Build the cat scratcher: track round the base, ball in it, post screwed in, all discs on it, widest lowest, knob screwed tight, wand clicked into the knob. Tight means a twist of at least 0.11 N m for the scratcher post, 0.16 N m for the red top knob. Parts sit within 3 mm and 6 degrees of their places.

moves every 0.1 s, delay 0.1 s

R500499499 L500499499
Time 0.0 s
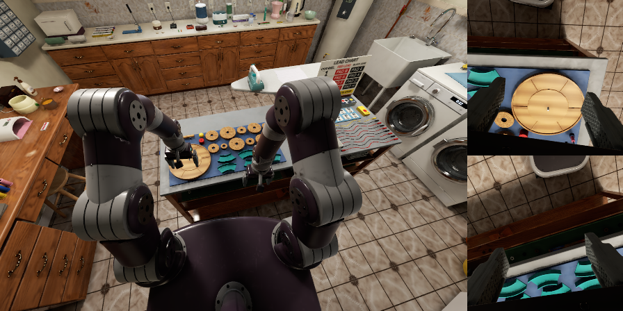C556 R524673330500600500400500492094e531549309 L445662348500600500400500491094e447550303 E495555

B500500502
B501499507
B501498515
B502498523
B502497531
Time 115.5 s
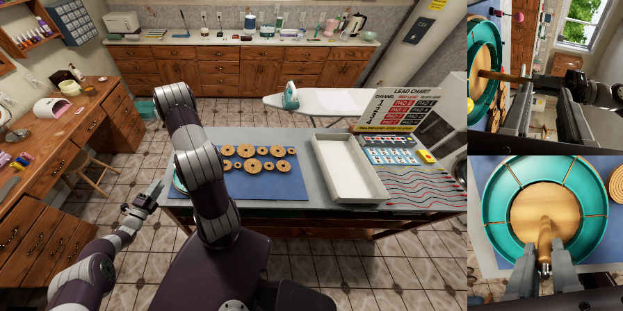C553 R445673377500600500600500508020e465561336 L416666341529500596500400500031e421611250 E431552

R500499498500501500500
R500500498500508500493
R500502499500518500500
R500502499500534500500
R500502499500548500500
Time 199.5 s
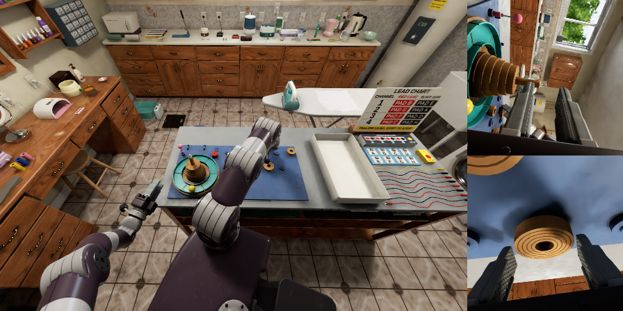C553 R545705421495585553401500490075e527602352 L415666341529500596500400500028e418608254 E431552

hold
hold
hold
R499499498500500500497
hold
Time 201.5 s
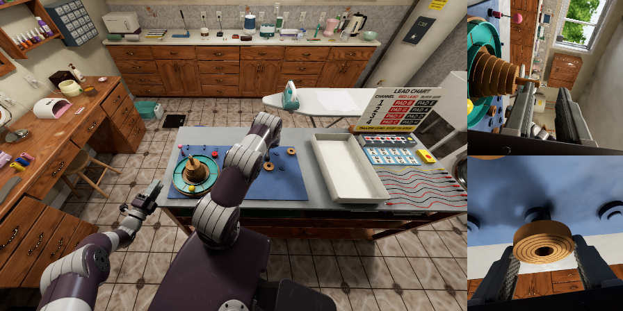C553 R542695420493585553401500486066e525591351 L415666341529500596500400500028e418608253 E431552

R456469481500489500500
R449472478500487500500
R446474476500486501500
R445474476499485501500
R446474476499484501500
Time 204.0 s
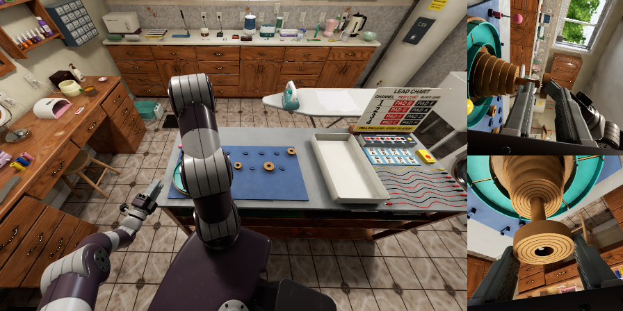C553 R443663378455585528448500415066e478552329 L415666341529500596500400500028e418608254 E431552

hold
R501499499
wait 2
R501500499
R502501500
R502502500
R501503500
R500504499
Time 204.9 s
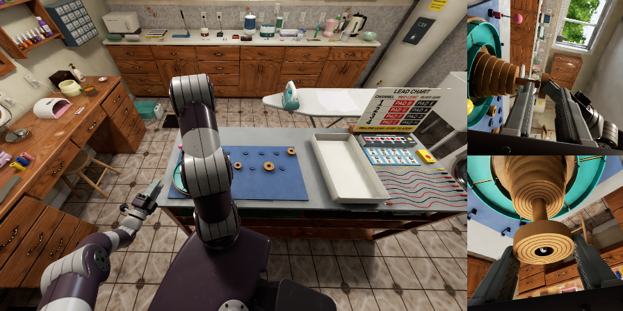C553 R444664378455585528448500415066e478554330 L415666341529500596500400500028e418608254 E431552

R500506499
R501514498
R501522499
R501524499
R501522499
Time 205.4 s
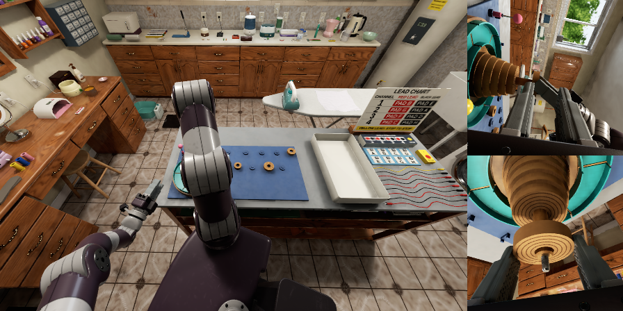C553 R443672379455585527448500415066e477561334 L415666341529500596500400500028e418608254 E431552

R501517498
R501512498
R500506498
hold
hold
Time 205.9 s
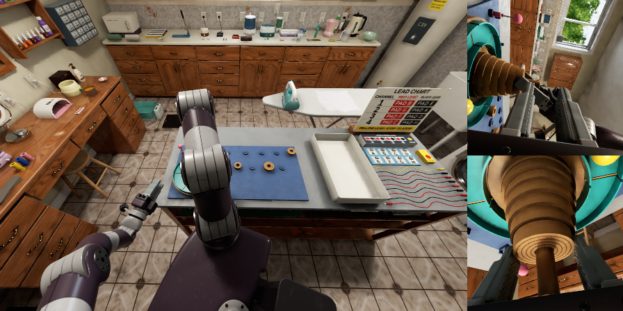C553 R443680378455585528448500415066e476566337 L415666341529500596500400500028e418608254 E431552

R501498499
R501498499500500500514
hold
hold
hold
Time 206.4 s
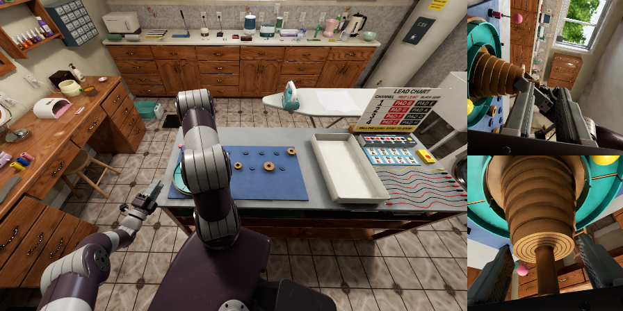C553 R443679378455585527448500415080e476566337 L415666341529500596500400500028e418608254 E431552

R501497499
R501485499
R500470498500501500500
R501456498500504500500e505469474
R505450499500508500497
R524461502500512500500
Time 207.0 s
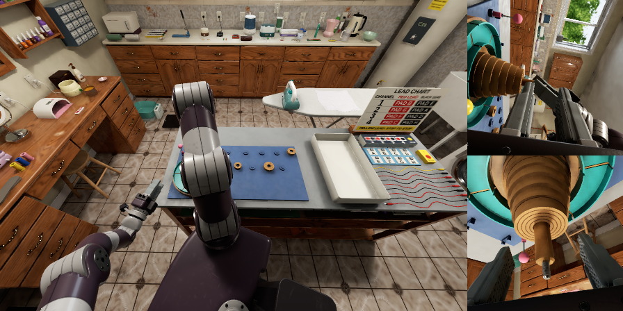C553 R444665378457585530444500417080e478553326 L415666341529500596500400500028e418607254 E431552

R545477506500515500497
R560495508500517500500
R566509508500518500497
R566518508500519500500
R564523508500520500500
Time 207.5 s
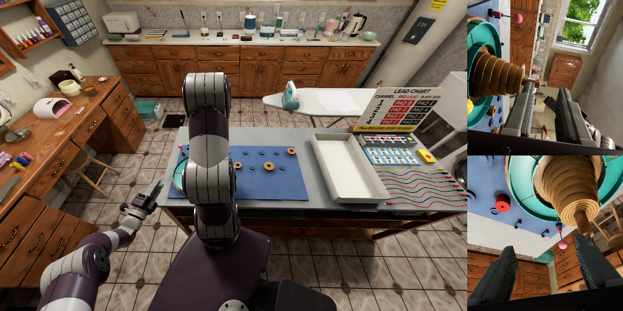C553 R471660383466585541422500437071e491551324 L415666341529500596500400500028e418607254 E431552

R563526507500520499500
R564528507500521499500
R565528507500521499500
R566528506500521499500
R565527506500520499500
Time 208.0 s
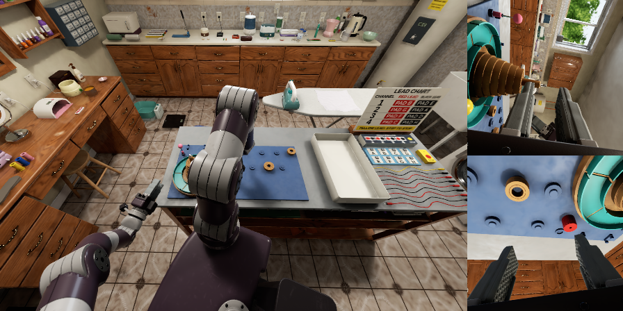C553 R505675387483585550405499469071e507564331 L415666341529500596500400500028e418607254 E431552

R564527506500520499500
R564527506500519498500
R563527506501518498500
R558526505501516499500
R550525504500513499500
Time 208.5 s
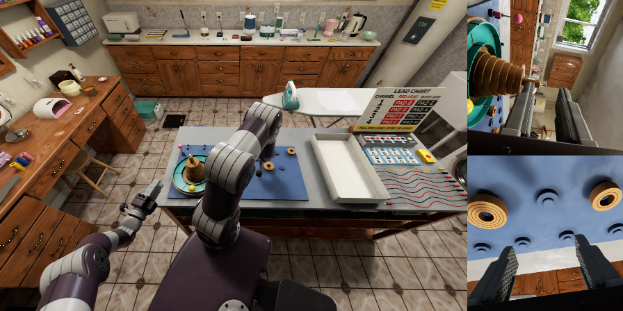C553 R538690391500585553400499502071e523579335 L415666341529500596500400500028e418607254 E431552

R538524502500510499500
R527521501500508499500
R514512500
hold
R501499499
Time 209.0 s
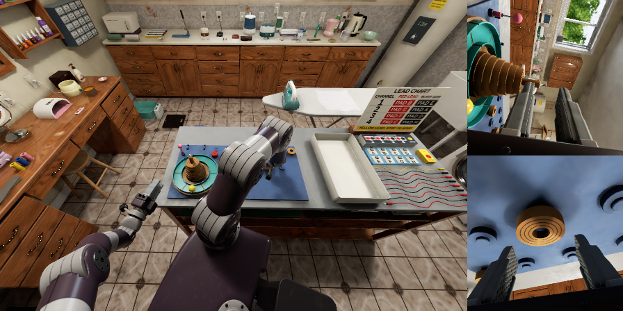C553 R553700392507585552401499515071e529588337 L415666341529500596500400500028e418607254 E431552

hold
R500500499
R500502499
R500504499
R500504498
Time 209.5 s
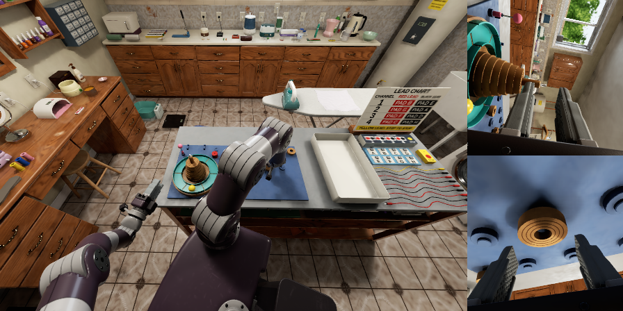C553 R553701392508585552401500515071e530590337 L415666341529500596500400500028e418607254 E431552

R500504498501500499497
R500504499
R499505499
R499505499
R500505499
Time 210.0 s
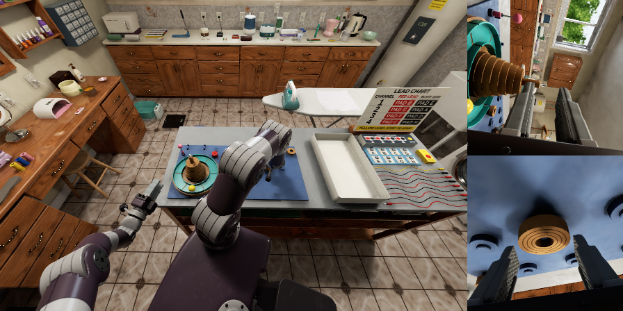C553 R553704392508585553401500515068e530593337 L415666341529500596500400500028e418607254 E431552

R500504499
R500503499500500500497
hold
hold
R500499499500500500497
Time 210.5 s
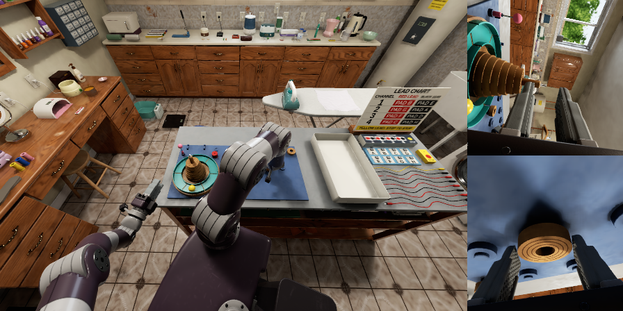C553 R553706392508585553401500515065e530594337 L415666341529500596500400500028e418607254 E431552

hold
R499499499500500500497
R499499499
R500499499500500500497
hold
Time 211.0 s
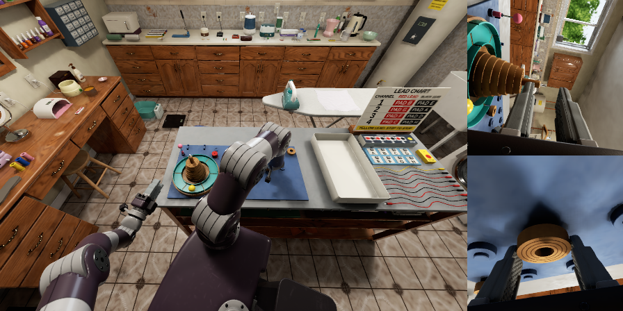C553 R553706392508585552401500515060e530594337 L415666341529500596500400500028e418607254 E431552

hold
R500499499500501500497
hold
hold
R499489499e496494495 Le500500502
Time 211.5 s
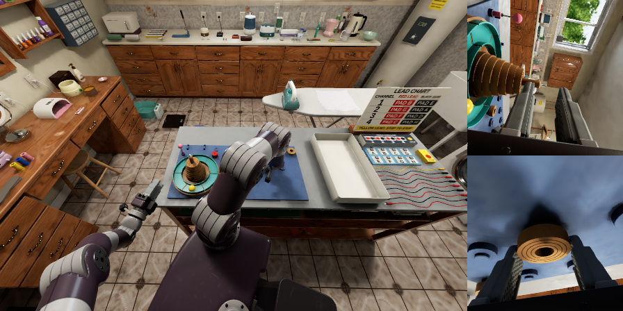C553 R553706392509585552401500516059e530594338 L415666341529500596500400500028e418607254 E431552

R498478498500499500500
R492469498500497500500
R484465497500494500500
R469466496500491500500
R455469495500489501500
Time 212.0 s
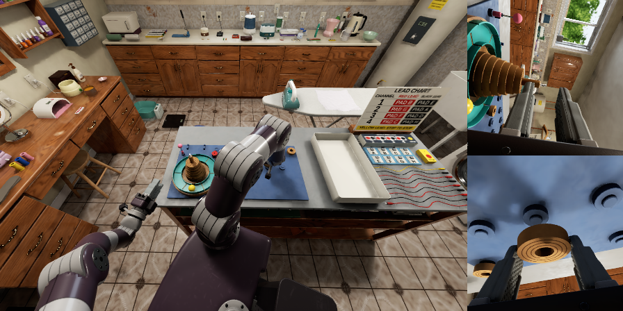C553 R548692391506585553401501510059e524579334 L415665341529500596500400500028e417607254 E431552

R446472493500487501500
R442474492500485501500
R442474493500485501500
R442474492500484501500
R442474492500483501500
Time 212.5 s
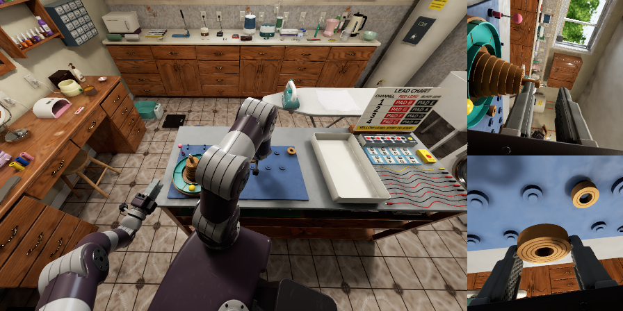C553 R519678388493585553401501486059e509564329 L415665341529500596500400500028e418607254 E431552

R442474492500483501500
R443473492500483501500
R443474491500483501500
R442475491500484501500
R442476491500484501500
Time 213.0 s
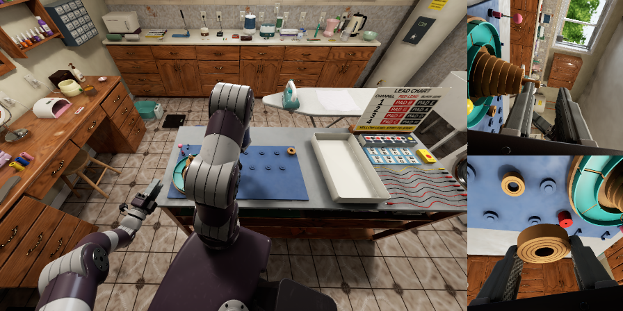C553 R489664384478585548410501457059e494552323 L415665341529500596500400500028e418607254 E431552

R441480491500485501500
R440485491500486501500
R441491491500487501500
R445496491500488501500
R453500492500491501500
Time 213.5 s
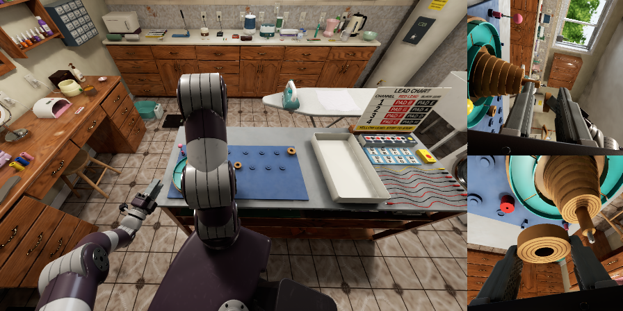C553 R457656381467585542423501436059e481548320 L415665341529500596500400500028e418607254 E431552

R463504494500494501500
R478510496
R491514497
R498510498
hold
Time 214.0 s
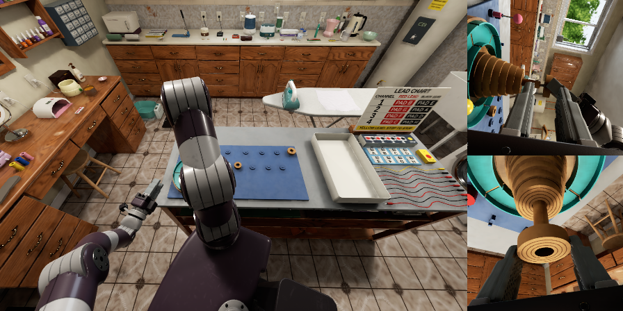C553 R444661379464585539428501431059e476552322 L415665341529500596500400500028e418607254 E431552

hold
hold
R502499498
R502501498
R502502499
R501503499
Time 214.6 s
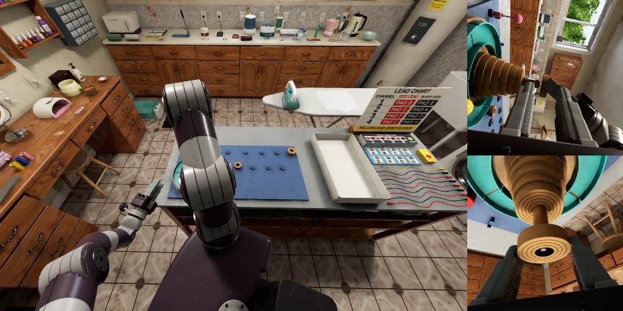C553 R444662378464585539428501431059e476553323 L415665341529500596500400500028e418607254 E431552

R500503499
R500505499
R501511498
R501516498
R501517499
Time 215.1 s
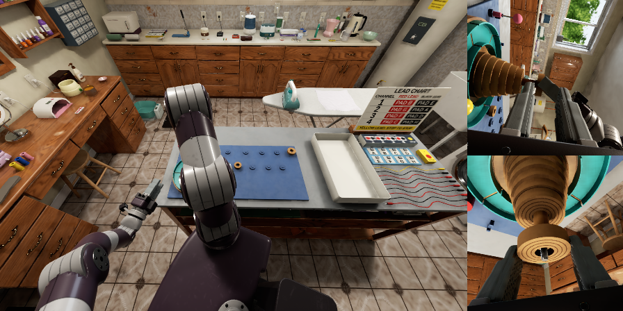C553 R444667379464585539428501431059e476558324 L415665341529500596500400500028e418607254 E431552

R501515499
R501512499
R501508498
R501503498
R500500498
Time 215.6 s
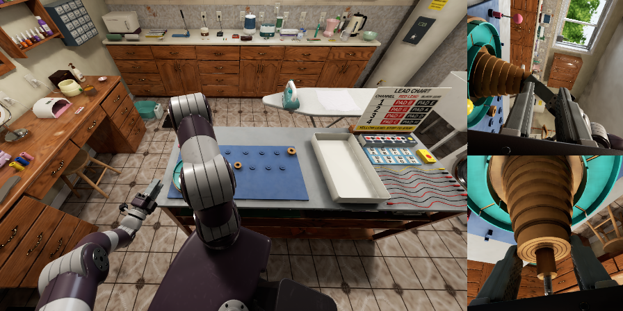C553 R444674378464585539428501431059e475563326 L415665341529500596500400500028e418607254 E431552

R500499499
hold
R501499499500500500513
hold
hold
